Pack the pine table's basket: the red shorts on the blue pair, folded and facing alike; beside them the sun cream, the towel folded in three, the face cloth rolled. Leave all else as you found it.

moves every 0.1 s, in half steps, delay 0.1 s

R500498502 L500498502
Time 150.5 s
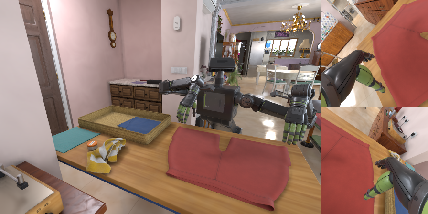C518 R543585461500600500437500423096t515488623i521606624m504606625r487607622l472604602e511556538 L648590415500600499564501577096t515512623i521394624m504394625r487393622l472396602e712591463

R492482510500504500500
R478460524500510500500
R468444534500512500500e494462526
R466438534500514500500e496450534 L498496504
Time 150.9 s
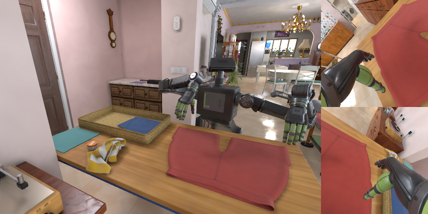C518 R540580463500600500433500426096t515488623i521606624m504606625r487607622l472604602e511554539 L648590414500600499564500577096t515512623i521394624m504394625r487393622l472396602e712592463

R466438534500514500500e500444536
R466440534500514500500e502444538
R468440534500514500500e506446538
R468440532500514500500e508450538
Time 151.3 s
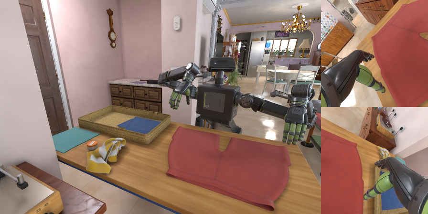C518 R533567470500600500426500433096t515488623i521606624m504606625r487607622l472604602e510543548 L648590415500600499564501577096t515512623i521394624m504394625r487393622l472396602e712591463

R466440532500514500500e510452538
R466440534500514500500e512454536
R462448540500514500500e510458542
R456458550500518500500e504466550
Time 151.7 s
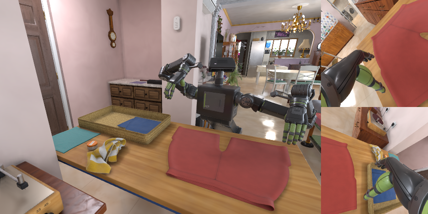C518 R526555477500600500419500441096t515488623i521606624m504606625r487607622l472604602e512533556 L648590415500600499564501577096t515512623i521394624m504394625r487393622l472396602e712591463

R452466556500520500500e502472554
R450468558500520500500e502474554
R450468556500518500500e504476552
R450468556500518500500e506476550
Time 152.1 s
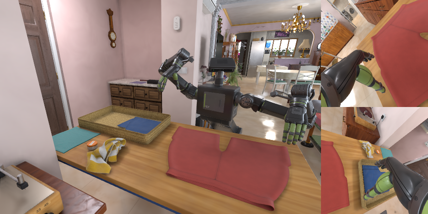C518 R516547489500600500411500454096t515488623i521606624m504606625r487607622l472604602e513526568 L648590415500600499564501577096t515512623i521394624m504394625r487393622l472396602e712591463

R450470556500518500500e508478548
R450468556500520500500e510480546
R450468556500520500500e506488538
R450468556500518502500e502494532
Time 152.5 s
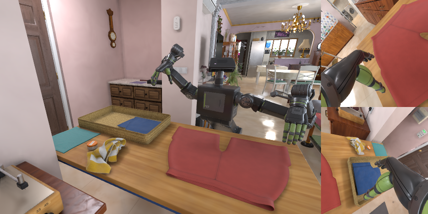C518 R505541501501600500406500467096t515488623i521606624m504606625r487607622l472604602e514521579 L648590415500600499564501577096t515512623i521394624m504394625r487393622l472396602e712592463

R450470556502518500500
R450470556502520500500
R462476542500514500500
R482490520500506500500
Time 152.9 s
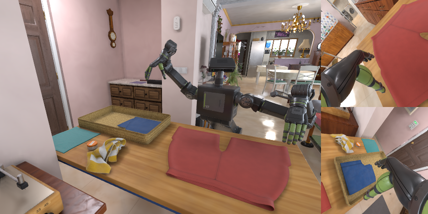C518 R495534513501600500402500480096t515488623i521606624m504606625r487607622l472604602e514521585 L648590415500600499564501577096t515512623i521394624m504394625r487393622l472396602e712592463

R496498504
hold
hold
R482496516500506500500
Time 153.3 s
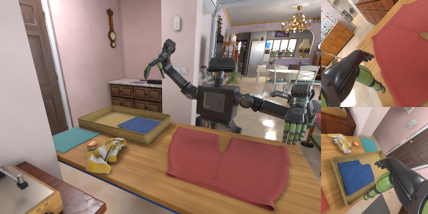C518 R494533514501600500402501482096t515488623i521606624m504606625r487607622l472604602e514521586 L648590415500600499564501577096t515512623i521394624m504394625r487393622l472396602e712592463

R456488540500516502500
R438482558500522500500
R434482562500522500500
R436482560500524500500
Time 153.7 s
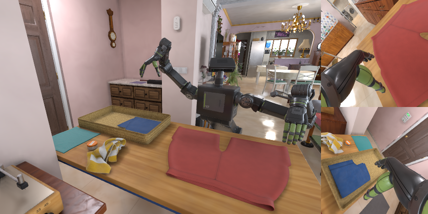C518 R484531523500600500400500494096t515488623i521606624m504606625r487607622l472604602e513522589 L648590415500600499564501577096t515512623i521394624m504394625r487393622l472396602e712592463

R438482558500524502500
R436482558500522502500
R436482560500522500500
R452488546500518500500
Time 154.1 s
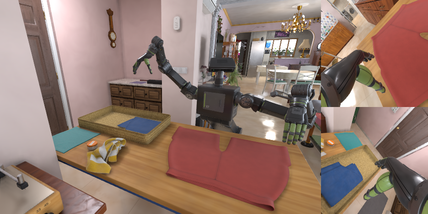C518 R471527535500600500401500511096t515488623i521606624m504606625r487607622l472604602e512523593 L648590415500600499564501577096t515512623i521394624m504394625r487393622l472396602e712592463

Re504494504
R496498502
hold
hold
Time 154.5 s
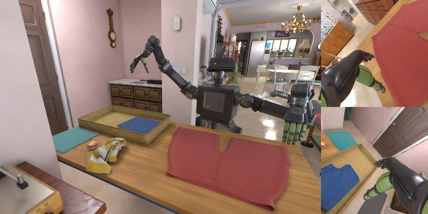C518 R466526539500600500401500517096t515488623i521606624m504606625r487607622l472604602e513522593 L648590415500600499564501577096t515512623i521394624m504394625r487393622l472396602e712592463

hold
hold
R500502502e494494508 Le498502502
Re490490514 L500500500e496502504
Re488486516 Le496502506
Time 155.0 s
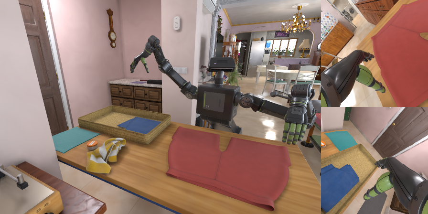C518 R467526539500600500401500516096t515488623i521606624m504606625r487607622l472604602e512522594 L648590415500600499564501577096t515512623i521394624m504394625r487393622l472396602e712592463

Re488486516 Le496502508
Re488482516 Le494500508
Re488480516 L500500502e494500510
Re488480516 Le496498514
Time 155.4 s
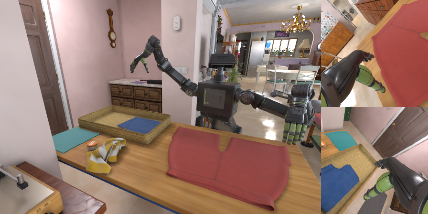C518 R466526539500600500401500517096t515488623i521606624m504606625r487607622l472604602e510519598 L648590415500600499564501577096t515512623i521394624m504394625r487393622l472396602e710592465

Re488480516 Le496494514
R500500500500500500500e488480514 Le496492514
Re488480514 Le496492516
Re488478514 Le496490518
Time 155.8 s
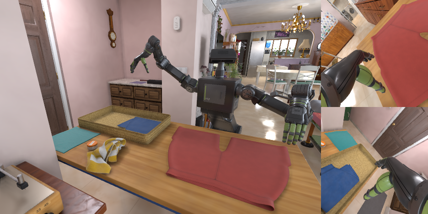C518 R466526539499600500401499517096t515488623i521606624m504606625r487607622l472604602e507514601 L648590415500600499564501577096t515512623i521394624m504394625r487393622l472396602e710591468

R500498502e490478514 Le496488518
Re492480512 Le496488516
Re494484510 Le498490514
Re494486506 L500498502e498490512
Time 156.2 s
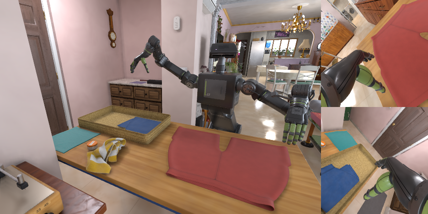C518 R466526539499600500401499516096t515488623i521606624m504606625r487607622l472604602e505510604 L648590415500600499564501577096t515512623i521394624m504394625r487393622l472396602e709588472

Re496488504 Le498492510
R500496502
hold
hold
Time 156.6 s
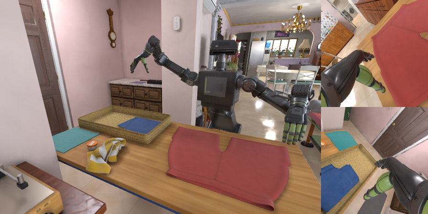C518 R466526539500600500401500517096t515488623i521606624m504606625r487607622l472604602e504507605 L648590415500600499564501577096t515512623i521394624m504394625r487393622l472396602e709587474

hold
hold
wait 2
L496496502 B500500501
L492496502 B501501503
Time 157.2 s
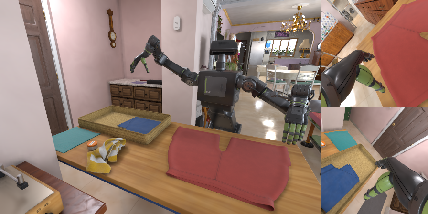C518 R466526539500600500401500516096t515488623i521606624m504606625r487607622l472604602e505507605 L648590415500600499564501577096t515512623i521394624m504394625r487393622l472396602e709587474

L488498504500502500500 B501502505
L486500502500504500500 B502503506
L484498504500504500500 B502503508
L480498504500504500500 B502503509
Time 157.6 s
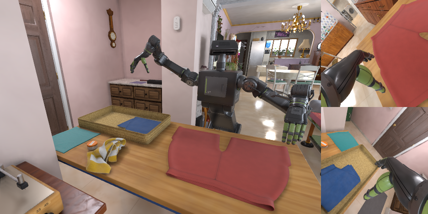C518 R467526536500600500401500515096t515488623i521606624m504606625r487607622l472604602e504507603 L648590415500600499564501577096t515512623i521394624m504394625r487393622l472396602e710586473

L476498506500504500500 B503504511
L474498508500504500500 B503504512
L470498506500504500500 B503505513
L468498508500506500500 B504505514
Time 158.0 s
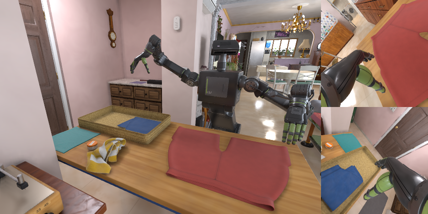C518 R468526529500600500401500512096t515488623i521606624m504606625r487607622l472604602e503507597 L648590415500600500564500577096t515512623i521394624m504394625r487393622l472396602e713584472

L466498508500508502500 B505506516
L462498508500508502500 B505506517
L458498508500506500500 B504507518
L458498510500506500500 B505507519
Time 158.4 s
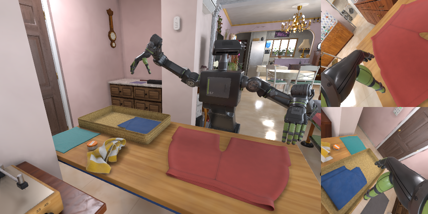C518 R471526518500600500400500507096t515488623i521606624m504606625r487607622l472604602e502507589 L648590415500600500564500577096t515512623i521394624m504394625r487393622l472396602e717581470

L458496512498508500500 B505508520
L454498512500510502500 B505508521
L452498512500510502500 B505508522
L450498512500508500500 B506508522
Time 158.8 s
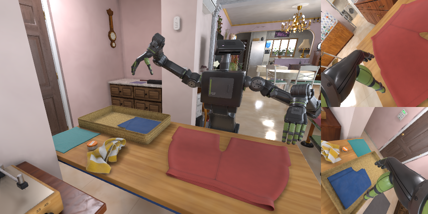C518 R475526505500600500400500501096t515488623i521606624m504606625r487607622l472604602e502507578 L648590415500600500564500576096t515512623i521394624m504394625r487393622l472396602e721578467

L448498512500508500500 B506508523
L448498512500510502500 B506509523
L448498512500510502500 B506509524
L448498514500510500500 B506509524
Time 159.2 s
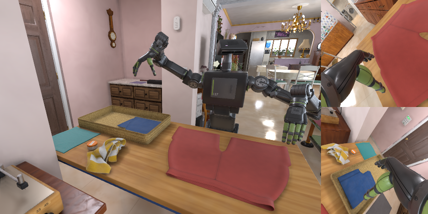C518 R480526491500600500400500494096t515488623i521606624m504606625r487607622l472604602e502507566 L648590415500600499564500577096t515512623i521394624m504394625r487393622l472396602e723578464

L446498514500510500500 B506509525
L446498514500510502500 B507509524
R500498502 L446498514498510502500 B507509524
L446498514498510500500 B506509525
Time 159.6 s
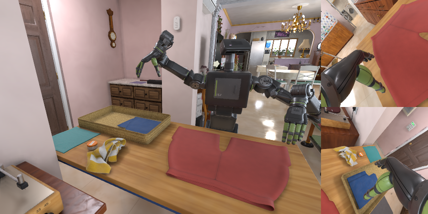C518 R487526476500600500401500486096t515488623i521606624m504606625r487607622l472604602e504507552 L648590415500600500564501577096t515512623i521394624m504394625r487393622l472396602e723582460

L446498516500510500500 B506509525
L448498516500510500500 B506509524
L448498514500510500500 B506509523
L450498512500508500500 B506509523
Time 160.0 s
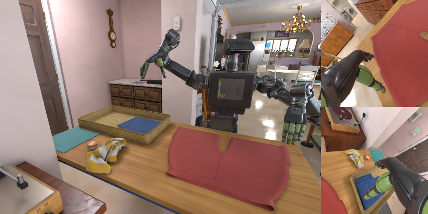C518 R495526462500600500402500479096t515488623i521606624m504606625r487607622l472604602e506507539 L648590415500600499565500576096t515512623i521394624m504394625r487393622l472396602e722585457

L452498512500508500500 B506508523
L452498512500508502500 B506508522
L452498514500510502500 B506508522
L456498512500510500500 B505508521
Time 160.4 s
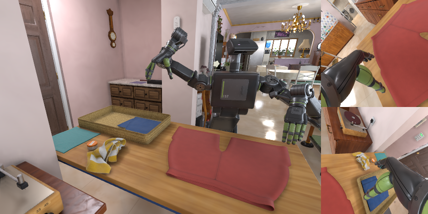C518 R503526450500600500404500472096t515488623i521606624m504606625r487607622l472604602e509507527 L648590415500600499564501577096t515512623i521394624m504394625r487393622l472396602e722586454

L458498512500508500500 B505507519
L460498512500506500500 B505507518
L464498510500506500500 B504506517
L466498508500506500500 B504506517
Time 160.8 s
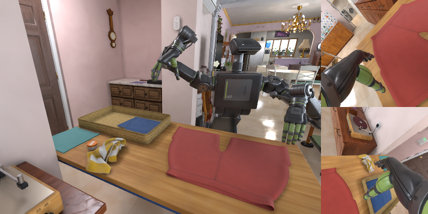C518 R511526439500600500406500467096t515488623i521606624m504606625r487607622l472604602e512507517 L648590415500600500564500577096t515512623i521394624m504394625r487393622l472396602e722587452

L468498510500506502500 B504506515
R502498502 L470498508498506502500 B504505514
L474498508498506500500 B503504513
L476498508500504500500 B503504511
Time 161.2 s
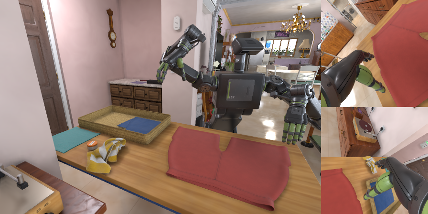C518 R517526432500600500407500462096t515488623i521606624m504606625r487607622l472604602e515507509 L648590415500600499564501577096t515512623i521394624m504394625r487393622l472396602e722588451

L480498508500504500500 B503504509
L484498506500504500500 B502503508
L488498504 B502503507
L490496504 B501502506
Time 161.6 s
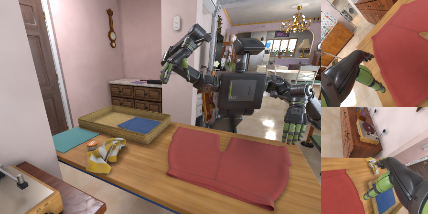C518 R521526427500600500408500460096t515488623i521606624m504606625r487607622l472604602e517507504 L648590415500600499564500577096t515512623i521394624m504394625r487393622l472396602e722588451

L494498502500502500500 B501501504
L496498502
hold
hold
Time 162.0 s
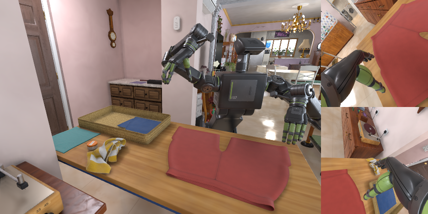C518 R522526426500600500409500459096t515488623i521606624m504606625r487607622l472604602e518507502 L648590415500600499564500577096t515512623i521394624m504394625r487393622l472396602e722588450

hold
hold
L506506508500512500500t500492501i500507501m500508500r500508500l500506503
L510514514500526500500t500489501i500512501m500512500r500512500l500509505
L514516518500530500500t500487501i500514501m500512500r500512500
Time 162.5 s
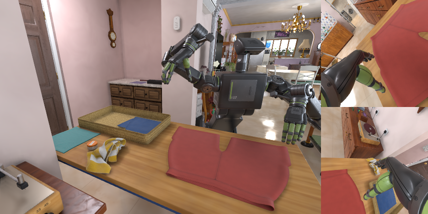C518 R522526426500600500409500459096t515488623i521606624m504606625r487607622l472604602e518507502 L648591416501600499567500574096t515510624i521396625m504395625r487395622l472397603e723588451

L512514518500530502500t500488500i500511500m500512500r500512500l501506503
L512514518500530502500t500488500i500511500m500512500r500512500l501509503
L512516518500530500500t500488500i500511500m500512500r500512500l501510502
L512518516500530500500t500495500i500501500m500501500r500506500l500508501
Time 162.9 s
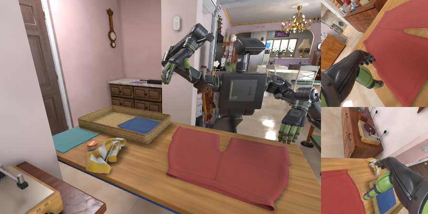C518 R522526426500600500409500459096t515488623i521606624m504606625r487607622l472604602e518507502 L651594419500600499582500557067t515494624i521413626m504412625r488412622l473407608e728590455

L512516516500530500500t501485499i500506500m500503500r500505500l500506500
L512516518502530500500t500499500i500502500
L512516518502530502500t500488499i500509499m500506499r500502500
L512516516500532502500t499504500i500501500m500503500
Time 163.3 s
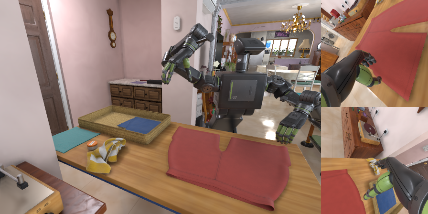C518 R522526426500600500409500459096t515488623i521606624m504606625r487607622l472604602e518507502 L653598423500600499593500537048t516482624i521420626m504417625r488420622l473417609e732590458

L512514516500530500500
L510514518500530500500
L510516518500530500500
L512518518500530500500
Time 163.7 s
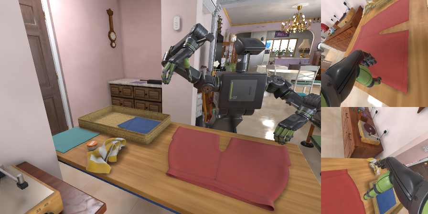C518 R522526426500600500409500459096t515488623i521606624m504606625r487607622l472604602e518507502 L655602426500600499599500514049t515485624i521421626m504420625r488420622l473418609e734591461

L512516518500530500500
L512514516500530500500
L512516516502530500500
L512516518502530500500
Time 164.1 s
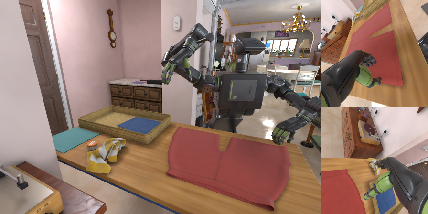C518 R522526426500600500409500459096t515488623i521606624m504606625r487607622l472604602e518507502 L657606429500600499600500491050t515485624i521421626m504420625r488420622l473418609e736591462

L510516518500530500500
L510516516500530500500
L510514516500528500500
L506508510500516500500
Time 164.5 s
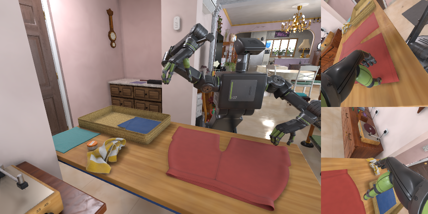C518 R522526426500600500409500459096t515488623i521606624m504606625r487607622l472604602e518507502 L660610433500600500595500469050t515485624i521421626m504420625r488420622l473418609e736592463

L504502506500506500500
hold
hold
hold
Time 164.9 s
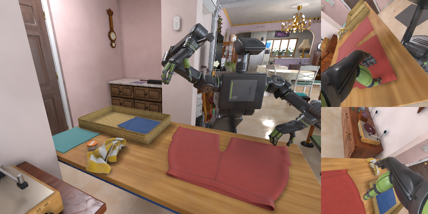C518 R522526426500600500409500459096t515488623i521606624m504606625r487607622l472604602e518507502 L660611434500600500592500462050t515485624i521421626m504420625r488420622l473418609e736592463

hold
hold
L502496502
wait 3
R502498502
R506500500500498498500
R512506496500496494500
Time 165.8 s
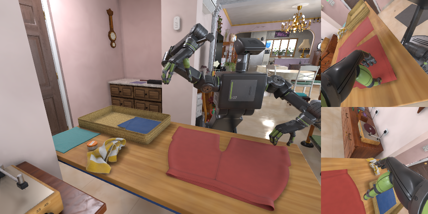C518 R523526426500600500409500459096t515488623i521606624m504606625r487607622l472604602e518507502 L660611434500600500592500462050t515485624i521421626m504420625r488420622l473418609e736592463

R518512490500494490500
R526518486500492486500
R534524484500490482500
R542528482500490476500
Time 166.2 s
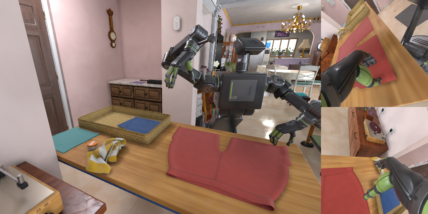C518 R527530423508600500411508454096t515488623i521606624m504606625r487607622l472604602e518508500 L660611434500600500592500462050t515485624i521421626m504420625r488420622l473418609e736592463

R552530478500488470500e500508488
R560532476500486466500e500508486
R568532476500488462500e498514484
R576532478500488456500e496522482
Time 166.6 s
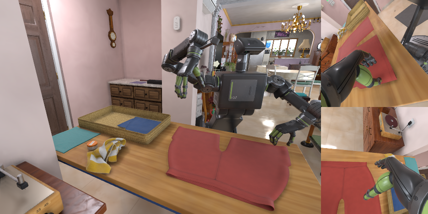C518 R540537418531595503420527446096t515488623i521606624m504606625r487607622l472604602e517510498 L660611434500600500592500462050t515485624i521421626m504420625r488420622l473418609e736592463

R584528478500488450500e498522480
R588522478500492446500e498522480
R592514478502494442500e498524478
R592504480504498436500e496528478
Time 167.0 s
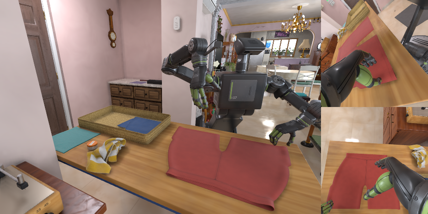C518 R559543412564577507440555441096t515488623i521606624m504606625r487607622l472604602e517515493 L660611434500600500592500462050t515485624i521421626m504420625r488420622l473418609e736592463

R590492478504502432500e496532480
R584482476506506426500e496536480
R574470472510512424500e496538480
R560460464514516422500e496540482
